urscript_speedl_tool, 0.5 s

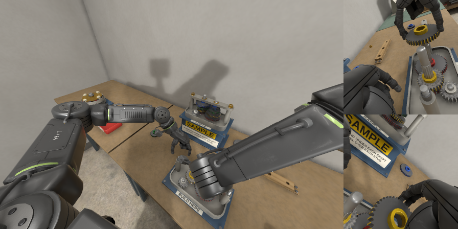R 141 423 185, 0 100 0, 73 0 68, 68, tips 13 -1 105, 20 79 106, 5 79 105, -9 35 47, -18 35 42. L 42 461 303, -4 95 -30, -99 0 12, 40, tips 13 -3 105, 13 -75 105, 5 -36 62, -9 -34 55, -18 -33 50. Base. Camera 576, 0 62 79, 100 0 0

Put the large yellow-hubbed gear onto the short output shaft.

speedl(in_tool([0.000, 0.001, 0.023, 0.00, 0.00, 0.00]), a=5) # right
rq_move(87) # right
set_thumb([0.000, 0.000, 0.000]) # right
set_index([0.000, 0.000, 0.000]) # right
set_middle([0.000, 0.000, 0.000]) # right
set_ring([0.000, 0.000, 0.000]) # right
set_little([0.000, 0.000, 0.000]) # right
speedl(in_tool([0.000, 0.000, 0.000, 0.00, 0.00, 0.00]), a=5) # left
rq_move(126) # left
set_thumb([0.000, 0.000, 0.000]) # left
set_index([0.000, 0.000, 0.000]) # left
set_middle([0.000, 0.000, 0.000]) # left
set_ring([0.000, 0.000, 0.000]) # left
set_little([0.000, 0.000, 0.000]) # left
set_base([0.000, 0.000, 0.000])
